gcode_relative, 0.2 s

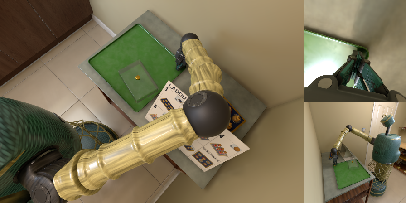R 836 -229 28, 1 0 -100, -12 -99 0, 0. Base. Camera 327 -379 930, 25 15 -96, 63 -78 4

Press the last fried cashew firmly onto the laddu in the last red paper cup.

G91 G1 X-3.5 Y5.0 Z-0.3
